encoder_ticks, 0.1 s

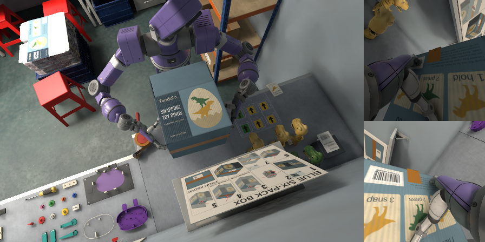R joints 51 57 -34 109 107 -36 67, 499 -101 1071, -7 100 -1, 87 6 -48, 96, tips 15 -37 105, 21 129 107, 4 132 107, -13 131 104. L joints 20 53 4 116 101 -45 69, 471 192 1071, 11 -99 -1, -88 -10 47, 96, tips 15 37 106, 21 -130 107, 4 -131 107, -12 -130 104. Torso joints 462. Base. Camera 836 6 2097, -35 -1 -94, 17 98 -8
2633,2695,1661,3292,3267,1634,2810,96,15,-37,105,21,129,107,4,132,107,-13,131,104,2281,2654,2093,3367,3193,1532,2831,96,15,37,106,21,-130,107,4,-131,107,-12,-130,104,462,0,0,2048

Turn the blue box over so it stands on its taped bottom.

2706,2696,1595,3276,3245,1545,2975,96,16,-35,108,21,130,107,5,123,112,-13,131,104,2314,2713,2037,3368,3192,1489,3002,96,17,33,109,21,-130,107,4,-124,111,-12,-130,105,462,0,0,2048
